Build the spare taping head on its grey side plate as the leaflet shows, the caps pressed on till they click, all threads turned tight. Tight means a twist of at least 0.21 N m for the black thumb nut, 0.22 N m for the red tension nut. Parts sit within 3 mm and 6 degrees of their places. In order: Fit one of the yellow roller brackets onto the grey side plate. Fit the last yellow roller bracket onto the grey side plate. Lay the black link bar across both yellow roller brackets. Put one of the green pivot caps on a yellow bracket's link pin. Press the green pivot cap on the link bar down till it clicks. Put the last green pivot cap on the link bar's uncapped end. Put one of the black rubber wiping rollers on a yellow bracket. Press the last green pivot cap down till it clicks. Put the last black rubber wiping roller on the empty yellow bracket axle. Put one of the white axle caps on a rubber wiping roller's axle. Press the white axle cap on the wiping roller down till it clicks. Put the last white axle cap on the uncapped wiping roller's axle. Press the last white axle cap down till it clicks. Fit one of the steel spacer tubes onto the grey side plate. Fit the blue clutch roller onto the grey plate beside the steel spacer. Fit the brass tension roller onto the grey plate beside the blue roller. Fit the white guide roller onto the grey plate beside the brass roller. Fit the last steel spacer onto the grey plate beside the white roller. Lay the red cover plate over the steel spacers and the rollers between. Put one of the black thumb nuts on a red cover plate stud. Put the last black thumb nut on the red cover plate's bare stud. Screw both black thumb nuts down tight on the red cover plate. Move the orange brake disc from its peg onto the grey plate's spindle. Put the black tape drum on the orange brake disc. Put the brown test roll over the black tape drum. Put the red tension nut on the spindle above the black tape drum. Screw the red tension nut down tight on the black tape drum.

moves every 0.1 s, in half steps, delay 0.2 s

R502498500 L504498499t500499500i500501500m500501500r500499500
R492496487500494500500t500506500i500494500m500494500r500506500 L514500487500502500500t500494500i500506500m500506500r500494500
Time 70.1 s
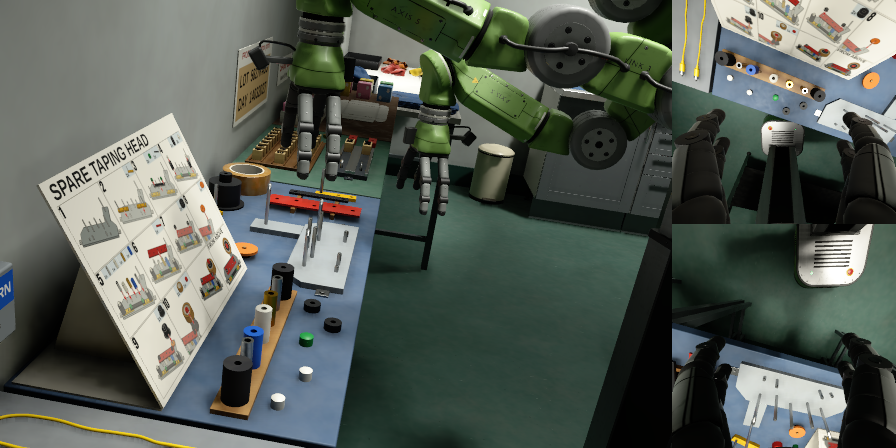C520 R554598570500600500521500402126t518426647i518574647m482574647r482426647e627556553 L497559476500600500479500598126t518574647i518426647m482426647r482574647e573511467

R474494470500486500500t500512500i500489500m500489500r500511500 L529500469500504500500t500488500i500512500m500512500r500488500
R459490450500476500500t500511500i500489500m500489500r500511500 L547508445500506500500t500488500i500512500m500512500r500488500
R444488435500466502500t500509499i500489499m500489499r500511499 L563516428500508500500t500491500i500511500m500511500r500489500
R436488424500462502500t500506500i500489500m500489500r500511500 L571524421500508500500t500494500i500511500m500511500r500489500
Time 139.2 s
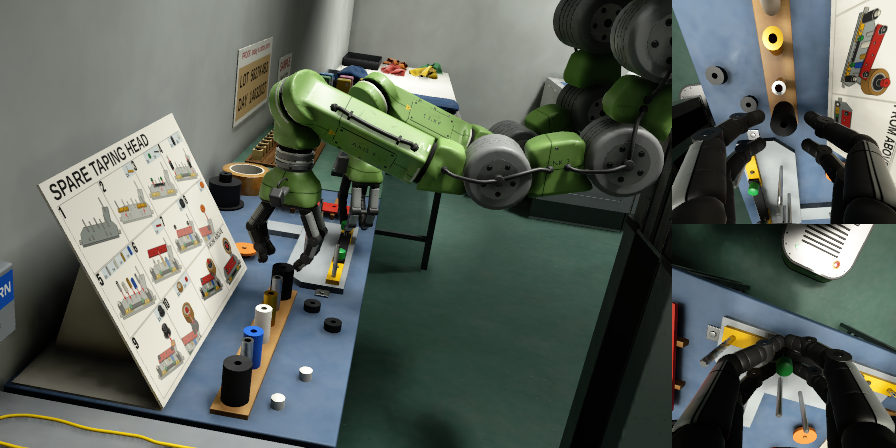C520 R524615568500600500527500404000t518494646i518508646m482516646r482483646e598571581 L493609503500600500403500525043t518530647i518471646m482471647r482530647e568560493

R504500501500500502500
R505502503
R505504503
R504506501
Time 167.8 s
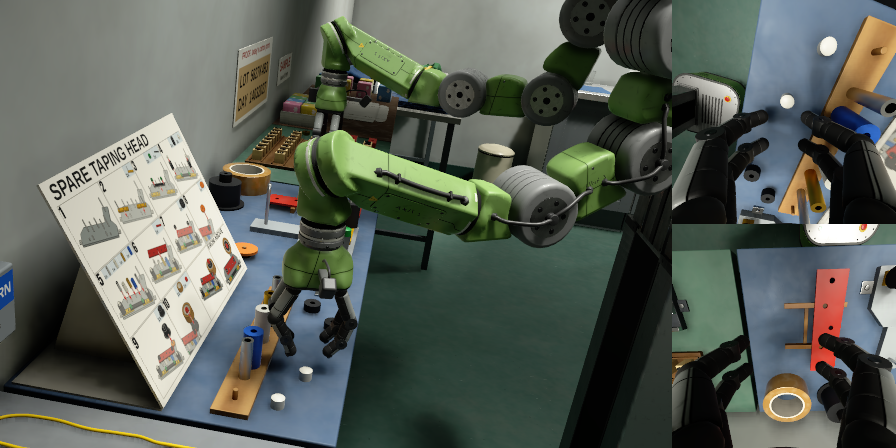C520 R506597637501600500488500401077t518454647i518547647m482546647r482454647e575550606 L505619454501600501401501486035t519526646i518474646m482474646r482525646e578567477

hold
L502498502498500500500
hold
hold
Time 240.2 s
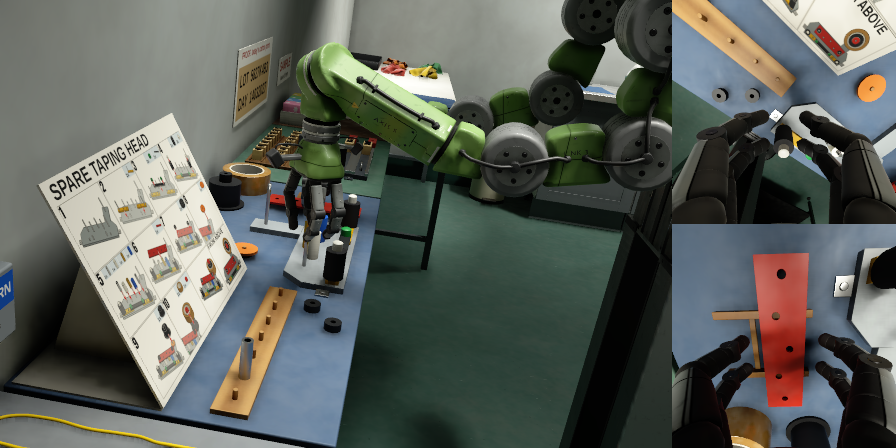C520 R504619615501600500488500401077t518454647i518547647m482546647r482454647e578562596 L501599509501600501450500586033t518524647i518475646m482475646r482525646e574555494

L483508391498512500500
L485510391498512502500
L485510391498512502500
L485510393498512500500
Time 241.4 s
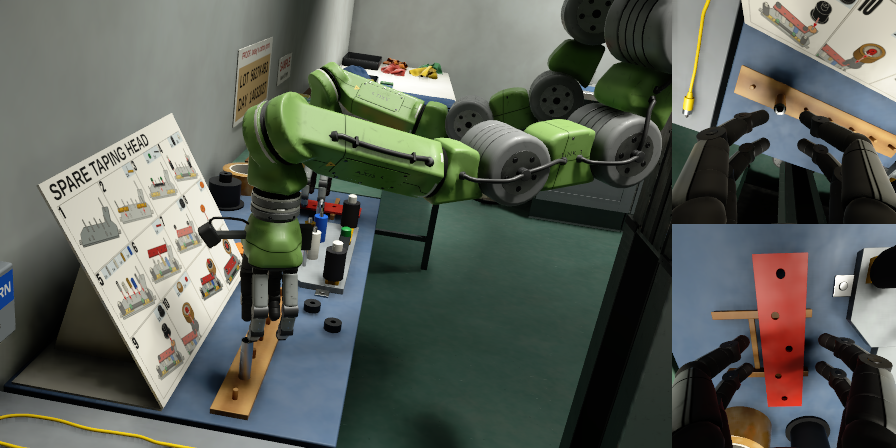C520 R504619615501600500488500401077t518454647i518547647m482546647r482454647e578563596 L490607445501600501472499596033t518524647i518475646m482475646r482525646e563551469

Le496478501
hold
hold
hold
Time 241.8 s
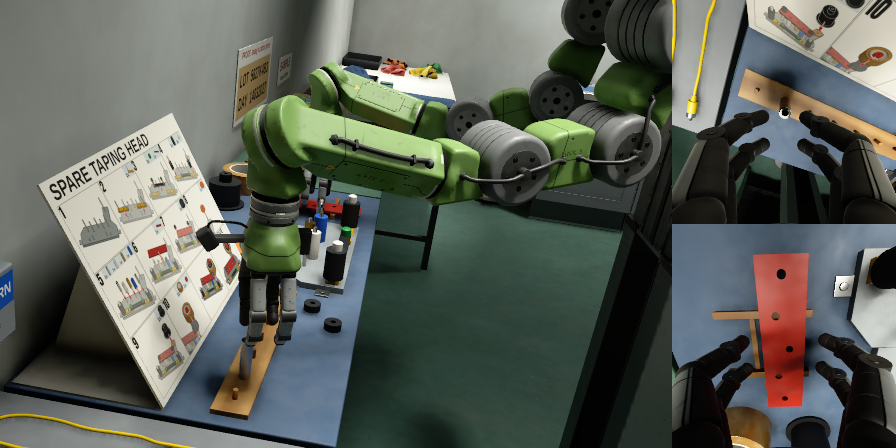C520 R504619615501600500488500401077t518454647i518547647m482546647r482454647e578563596 L490608443500600500473500596033t518524647i518475646m482475646r482525646e563550469

hold
hold
R503500504 L503498504
hold
R503498504
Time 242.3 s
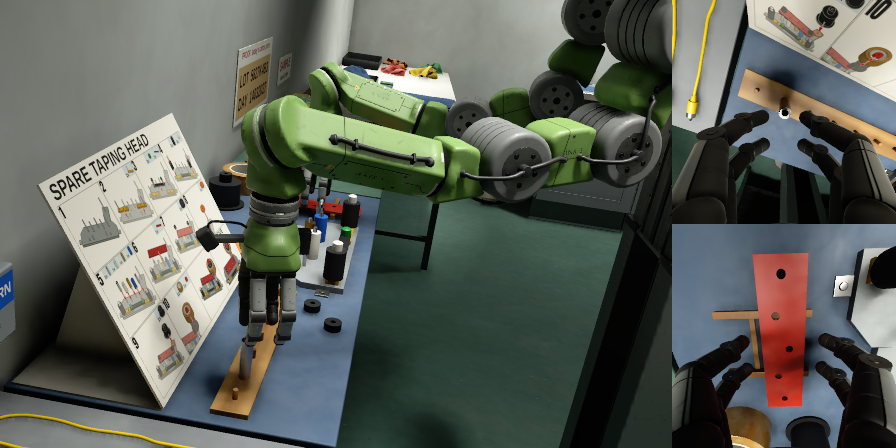C520 R504619615501600500488500401077t518454647i518547647m482546647r482454647e578562596 L490608443500600500473500596033t518524647i518475646m482475646r482525646e563550469

R502498502
hold
Lt500498500i500502500m500501500r500498500
L504506501t500495500i500505500m500504500r500495500
L506514501t500495500
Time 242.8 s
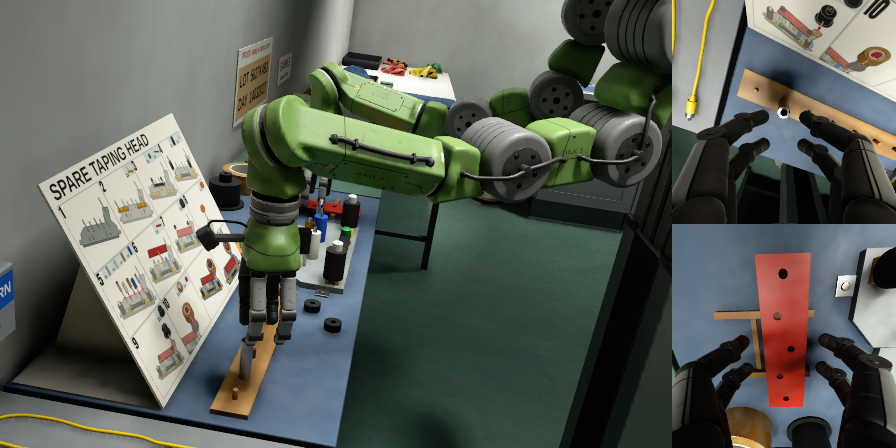C520 R504619616501600500488500401077t518454647i518547647m482546647r482454647e578562596 L490608444500600500473500596033t518524647i518475646m482475646r482525646e563550469

L506520501t500495500i500505500m500504500r500495500
L504524501t500495500i500505500m500504500r500495500
L502520500t500495500m500504500r500495500
L502512500t500495500i500505500m500504500r500495500
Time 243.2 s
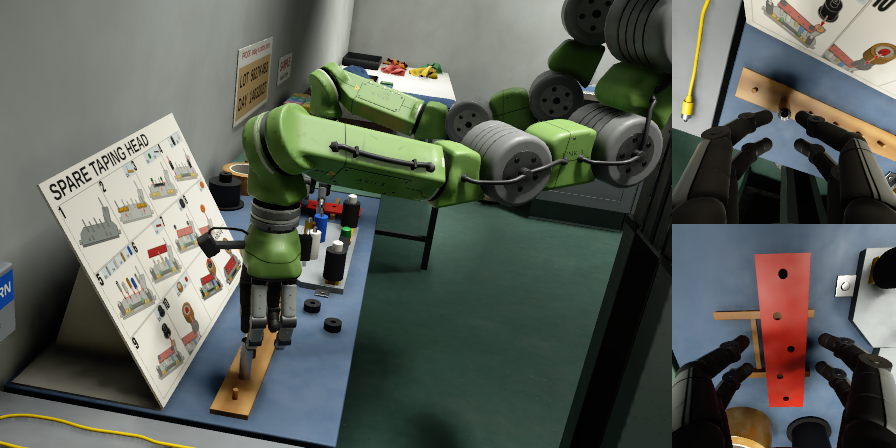C520 R504619616501600500488500401077t518454647i518547647m482546647r482454647e578563596 L490610444500600500473500596024t518520647i518479646m482479646r482521646e563551469

L502504500t500495500i500505500m500504500r500495500
Lt500495500m500504500r500495500
Lt500500499i500499500m500504500r500495500
Lt500500499i500499500m500504500r500495500
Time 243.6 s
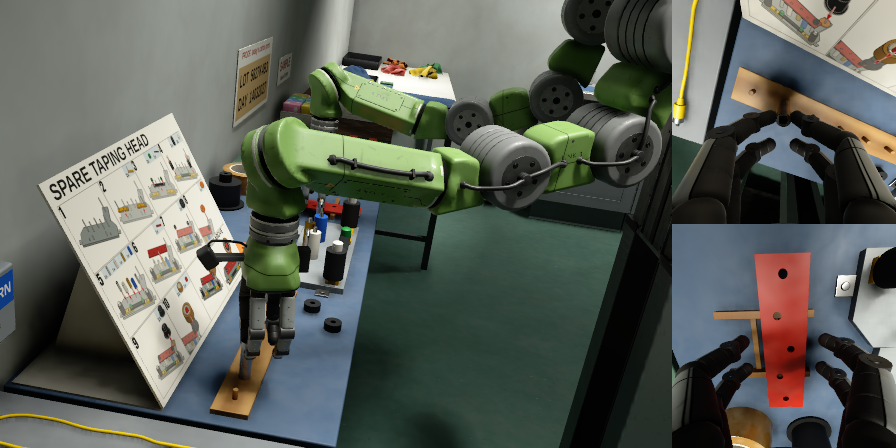C520 R504619616501600500488500401077t518454647i518547647m482546647r482454647e578563596 L490614443500600500473500596013t518513647i518485647m482483646r482514647e563553469

Lm500504500r500495500
Lm500504500r500495500
Lm500504500r500495500
Lm500504500
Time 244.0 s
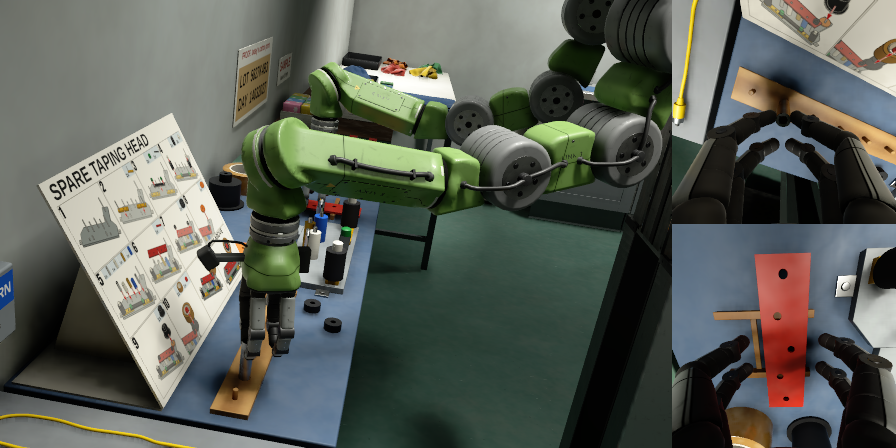C520 R504619616501600500488500401077t518454647i518547647m482546647r482454647e578563596 L490614443500600500473500596014t518514646i518484647m482488646r482509647e563553469

Lm500504500
Lm500505500
Rt500502500i500498500m500498500r500502500 Lt500498500i500504499m500503499r500496499
R502506500t500505500i500495500m500496500r500505500 Lt500494498i500510496m500509496r500489495
R500514498i500495500 L502496502500498500500t500490495i500516493m500514492r500483491
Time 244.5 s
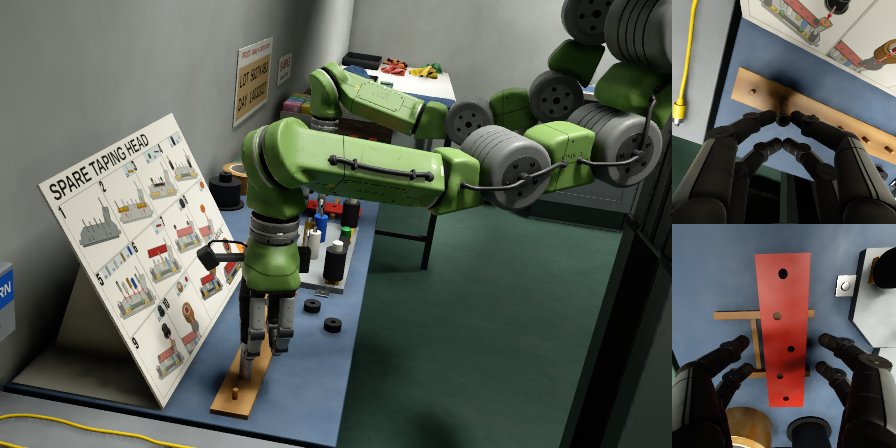C520 R504619616501600500488500401077t518454647i518547647m482546647r482454647e578563596 L490614443500600500473500596014t518514646i518484647m482492647r482506647e563553469

R500518498t500505500i500495500m500495500r500505500 L502484502t500489495i500517493m500516492r500482491
R502516500498502502500t500505500i500495500m500495500r500505500 L503468504500502500500m500516492
R502512502t500505500i500495500m500495500r500505500 L505456517500508500500t500489496r500483491
R502506502500500500500t500505500i500495500m500495500r500505500 L509454537500514500500
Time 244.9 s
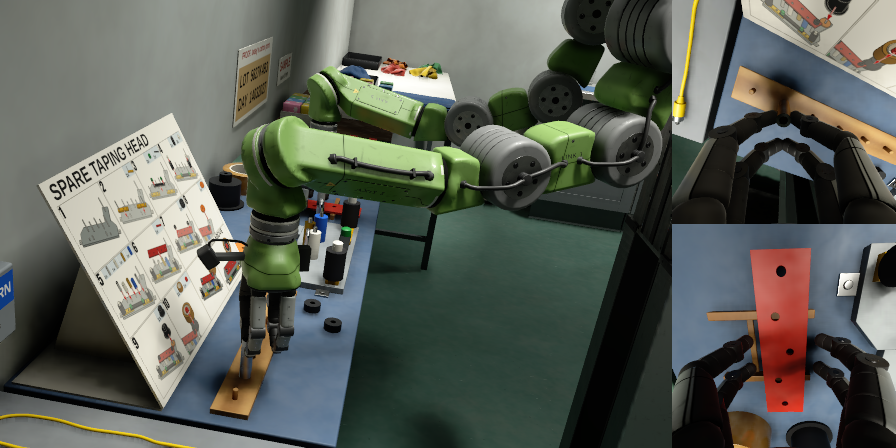C520 R503622615501600500488500401067t518459647i518542646m482542647r482458647e578563596 L490613444500600500472500596010t518512646i518486646m482493646r482504647e563552469

Rt500505500i500495500m500495500r500505500 L513458565500522500500
Rt500505500i500495500m500495500r500505500 L516464589500530500500
Rt500499500i500495500m500495500r500505500 L518470600500534500500
Rt500499500i500500501m500499500r500505500 L518476602500536498500
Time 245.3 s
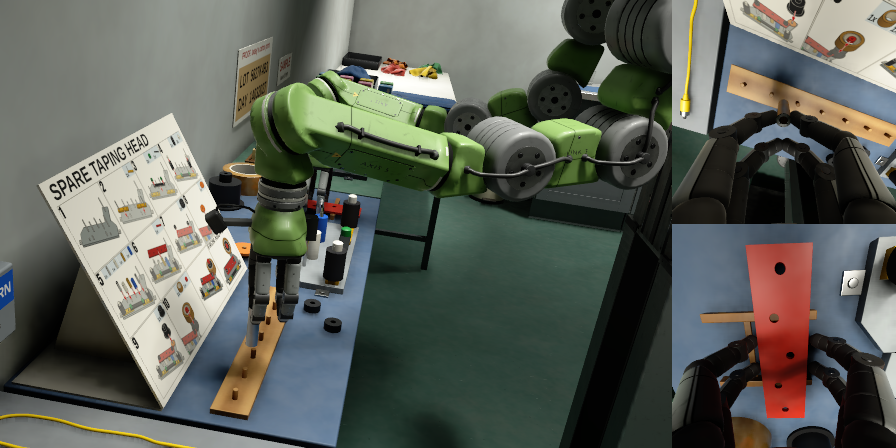C520 R503624615501600500488500401057t518464647i518537647m482537647r482463647e578564596 L491605449500600500480500598010t518512646i518486646m482493646r482504647e566550473

Rt500505499i500495499m500494499r500505499 L518478602500536498500
Rt500511498i500488497m500488497r500512497 L518480600502536500500
Rt500514497i500481496m500481496r500518496 L518484600502536500500
Rr500518496 L518484602502536500500
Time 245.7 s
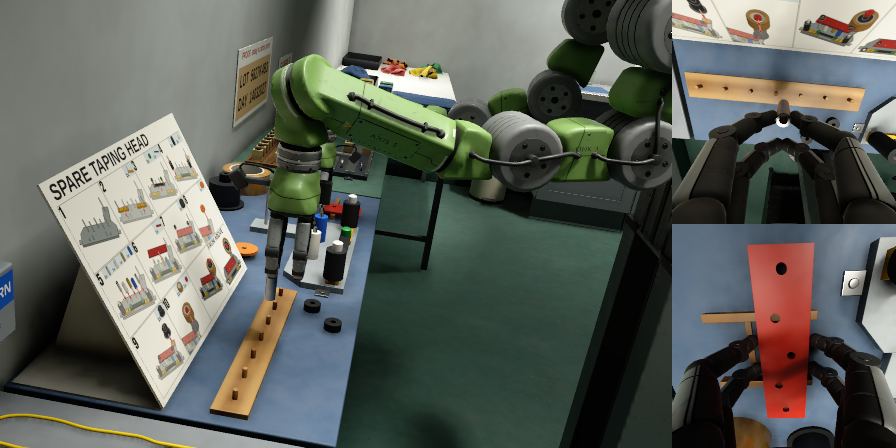C520 R503624615501600500488500401054t518465647i518535647m482535647r482466647e578564596 L495599473500600499509501600010t518512646i518486646m482493646r482504647e571549482

Rm500482496 L518486602502534500500
L518486602502534500500
L518488602500536498500
L520490600500536500500
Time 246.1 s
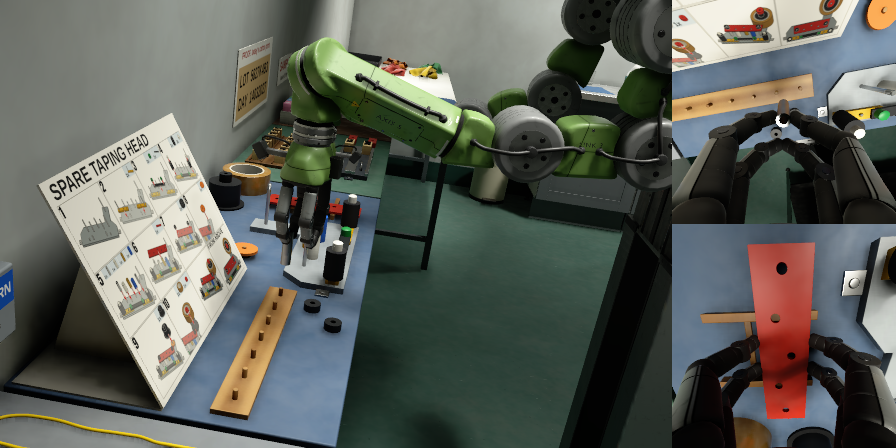C520 R503624615501600500488500401051t518467646i518534646m482534647r482467646e578564596 L499595496500600500535500594010t518512646i518486646m482493646r482504647e575548490

L517492599502534500500
L516494593502532500500
L515498573502526500500
L511504549502518500500
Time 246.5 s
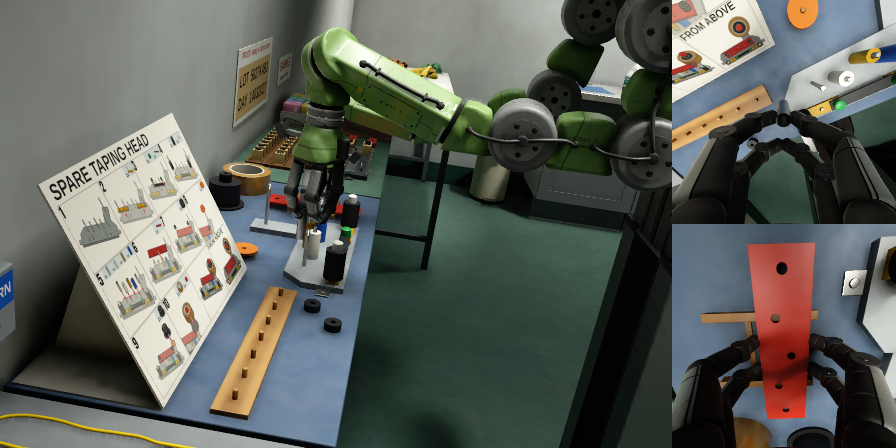C520 R503624616501600500488500401051t518467646i518534646m482534647r482467646e578564596 L502593518500600499559500581010t518512646i518486646m482493646r482504647e575546497

L506504525502510500500
hold
hold
hold
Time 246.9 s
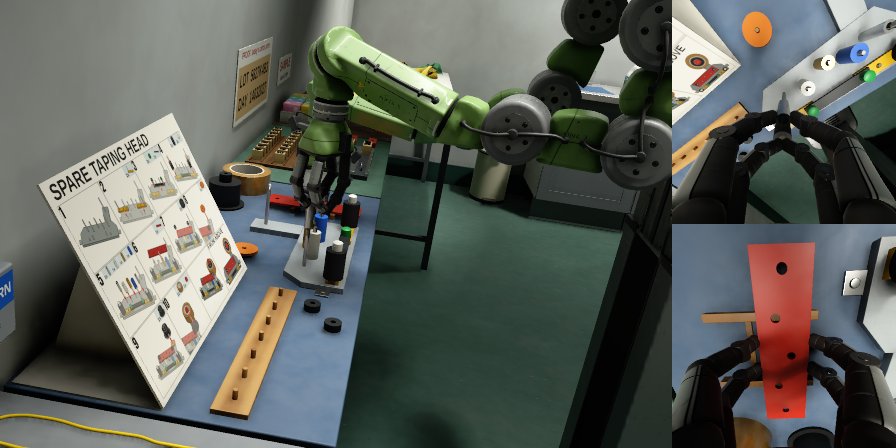C520 R503624616501600500488500401051t518467646i518534646m482534647r482467646e578564596 L505594530501600500570500571010t518512646i518486646m482493646r482504647e575546502

hold
hold
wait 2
L502500498
L501500496
